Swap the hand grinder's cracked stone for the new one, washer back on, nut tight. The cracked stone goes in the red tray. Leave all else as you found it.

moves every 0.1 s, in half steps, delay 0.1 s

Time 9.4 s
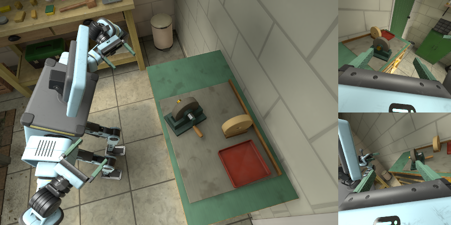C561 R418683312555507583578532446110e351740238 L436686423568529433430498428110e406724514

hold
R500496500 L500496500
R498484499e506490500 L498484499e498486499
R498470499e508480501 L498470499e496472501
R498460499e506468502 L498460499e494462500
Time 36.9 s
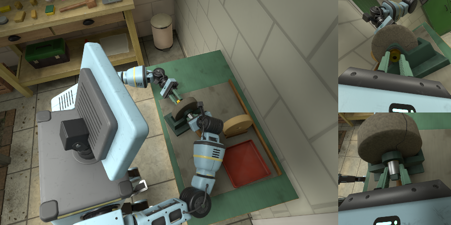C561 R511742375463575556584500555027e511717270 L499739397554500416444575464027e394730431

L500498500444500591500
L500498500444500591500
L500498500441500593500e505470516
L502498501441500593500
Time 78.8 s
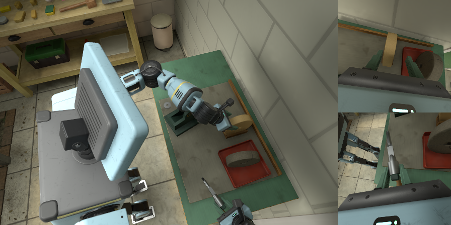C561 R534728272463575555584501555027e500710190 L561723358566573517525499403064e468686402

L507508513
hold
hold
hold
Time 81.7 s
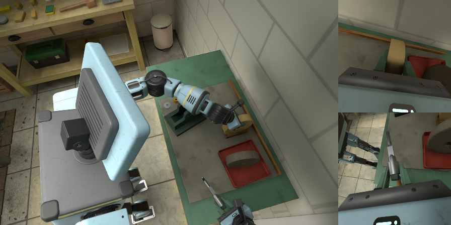C561 R534729272463575555584501555027e500710190 L575736365565574519527500404036e472692394

L489400501499498497500
L484396503
L470408509501496498500
L451418516500492500500
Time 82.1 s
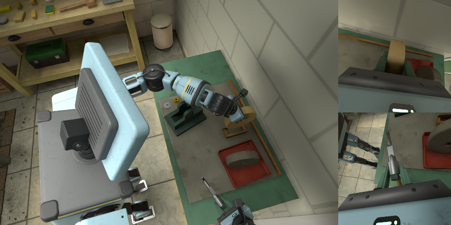C561 R534728272463575555584501555027e500710190 L573715365565573518528499404036e472683395

L432436522499490502500e471462545
L415452530499488502500e460470559
L407466534499486502500e458480560
L403474534497486501500e453484561
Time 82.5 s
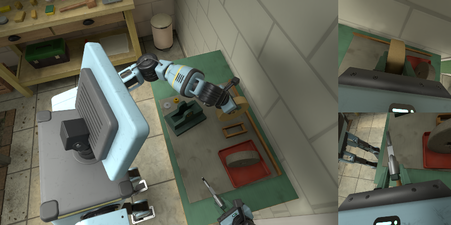C561 R534728272463575555584501555027e500710190 L560702370563575523534500406036e466675404

L401478534497486501500e453486556
L401478534499484502500e453486550
L402478532499484502500e451490547
L402482532497486501500e450494545
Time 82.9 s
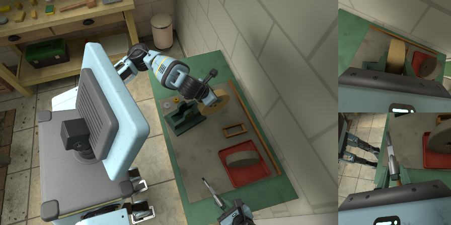C561 R534728272463575555584501555027e500710190 L539698377558576528544499410036e456672417

L409492530499488502500e451500543
L418500528499492502500e452500537
L429510524499494502500e456502532
L444514518e462506528
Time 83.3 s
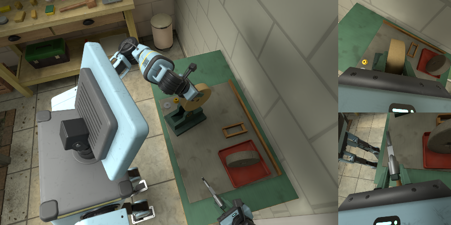C561 R534728272463575555584501555027e500710190 L522696383555577532551499414036e445672426

L458512512500498500500e470508522
L473510506e481508515
L484504503e489506509
Le494500505
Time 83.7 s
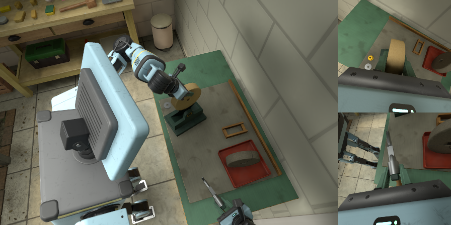C561 R534728272463575555584501555027e500710190 L510700387554578533553500415036e438674431

hold
hold
hold
R498498512 L497498497
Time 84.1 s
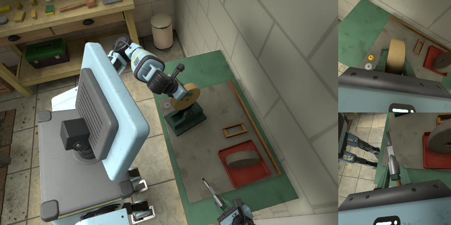C561 R534728272463575555584501555027e500710190 L510700387554578533553500415036e438674431

R498500527 L497502497
R495502549 L498510499
R495502568 L498516499
R494502586 L496524499
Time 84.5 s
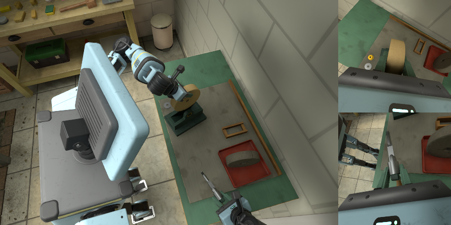C561 R533729280463575555584501555027e503711193 L510703387554578533553500415036e438675431

R494502599 L497528497
R493504603 L497530497
R494504605 L497532497
R493504603 L496532499
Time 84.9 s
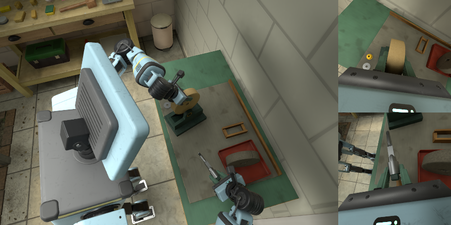C561 R532730302463575555583501555027e510715208 L510711387554578533553500415036e438679432

R493506601 L496532499e497514503
R492510596 L496532499e497512503
R492516590 L497532497e499516502
R494522584 L497532497e500516500
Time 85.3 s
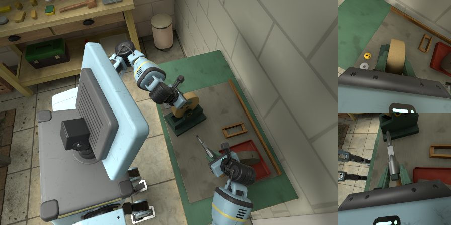C561 R530732324463575555583501555027e516716226 L510720387554577533553500415036e438683432

R494526578502500501500 L497528497e497514503
R492530573 L498524499e497512501
R490530564 L496520499e500510500
R489524553 L497512497e499506502
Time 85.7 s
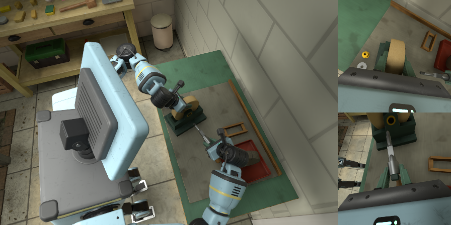C561 R528738341463575555583501555027e516718241 L510727387554578533553500415036e437687432

R489516541 L497506497e499504502
R491506529 L497500497e497500503
R493502517 L496498499e497500501
R496500507 Le500498500
